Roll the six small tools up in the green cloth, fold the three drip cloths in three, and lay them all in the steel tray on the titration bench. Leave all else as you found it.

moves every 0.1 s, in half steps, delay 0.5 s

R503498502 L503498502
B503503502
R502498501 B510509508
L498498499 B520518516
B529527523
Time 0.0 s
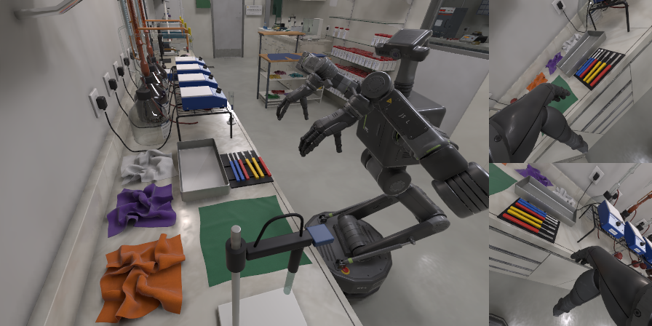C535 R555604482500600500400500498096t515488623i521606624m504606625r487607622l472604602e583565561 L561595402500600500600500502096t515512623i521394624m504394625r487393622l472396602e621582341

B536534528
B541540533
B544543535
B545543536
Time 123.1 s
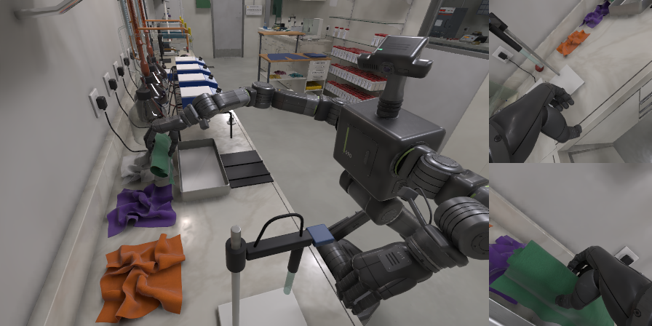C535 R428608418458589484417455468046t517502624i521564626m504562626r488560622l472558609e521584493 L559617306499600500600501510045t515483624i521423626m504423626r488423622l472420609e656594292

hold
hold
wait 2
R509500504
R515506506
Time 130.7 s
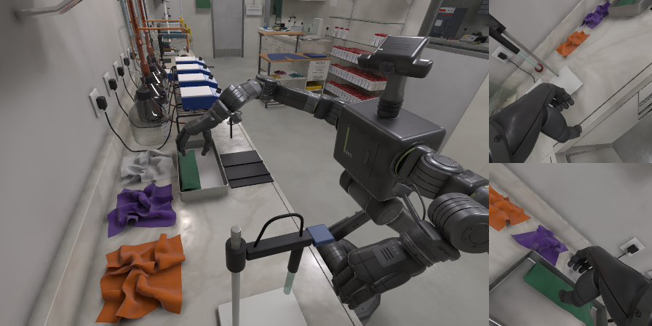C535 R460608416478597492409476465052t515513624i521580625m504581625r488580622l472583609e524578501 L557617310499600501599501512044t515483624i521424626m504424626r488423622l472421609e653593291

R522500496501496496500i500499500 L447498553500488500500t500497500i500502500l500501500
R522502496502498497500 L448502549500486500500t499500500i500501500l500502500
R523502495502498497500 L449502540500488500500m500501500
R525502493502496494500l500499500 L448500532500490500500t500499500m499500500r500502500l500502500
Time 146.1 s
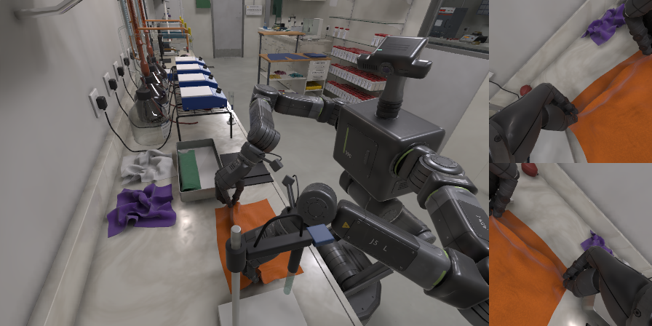C535 R492625374497600499410497456000t515536625i521548625m504548625r488547622l472549609e521578465 L507625325497600500599503516000t515461625i522449626m504450625r487453622l472451610e601593292

R536504516498502503500 L537500514499500504500
R538508515499502504500 L538506515499500504500
R538508515499502504500 L537510514499500504500
R534510514498500503500 L534512514
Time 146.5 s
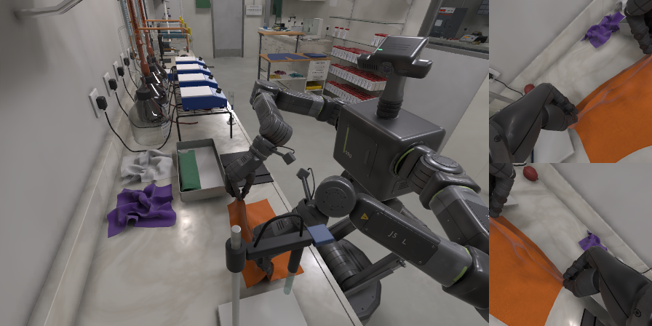C535 R499621377494600498410494458000t515536625i521548625m504548625r488547622l472549609e521575469 L515621327494600499598506516000t515461625i522449626m504450625r487453622l472451610e607591290

R528512513498500503500 L531512512500500503500
R526516511 L526516511
R525520510 L523518509499500502500
R521524508499500502500 L521522508499500502500
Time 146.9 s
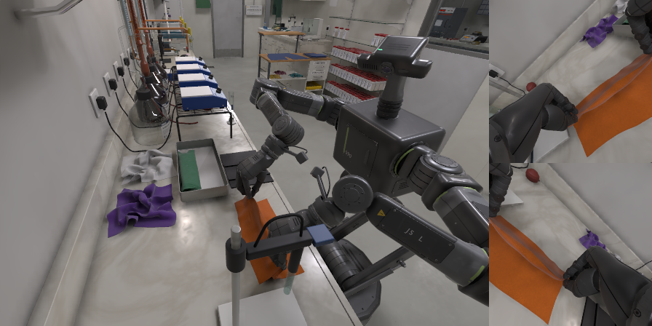C535 R506622380491600496409491459000t515536625i521548625m504548625r488547622l472549609e521574471 L522622329491600499598509516000t515461625i522449626m504450625r487453622l472451610e614592289

R520524507 L519524508
R515520506 L515520506
R511516505 L511516505500500503500
R507508505
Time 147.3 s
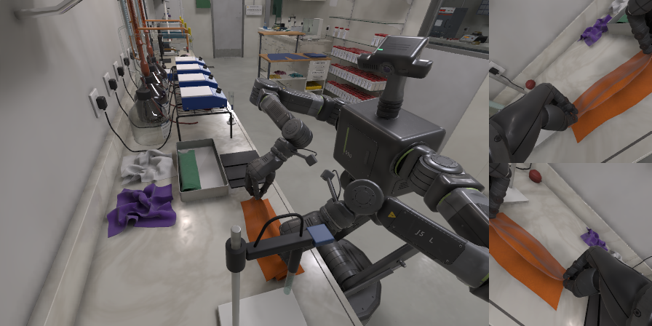C535 R513626382489599495410488459000t515536625i521548625m504548625r488547622l472549609e521574472 L529626332488599498598512516000t515461625i522449626m504450625r487453622l472451610e619594288

L503500502
hold
hold
hold
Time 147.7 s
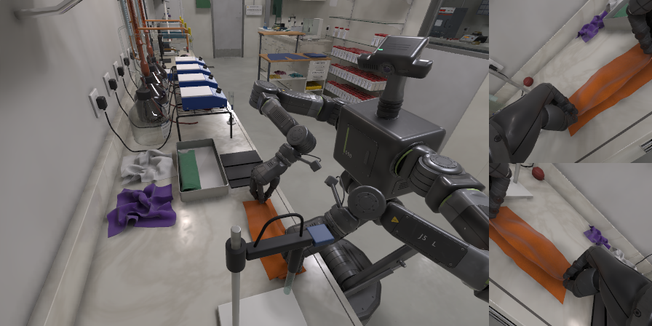C535 R517631383488599494410487459000t515536625i521548625m504548625r488547622l472549609e521577472 L532631333487599498598513516000t515461625i522449626m504450625r487453622l472451610e623595288

hold
R500498503
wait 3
R505496503 L503496502498500499500
R509494504 L505494503500500497500
R513492507501500498500 L507494505
R513494507 L507496505
R511498505501500498500 L508498503500500497500
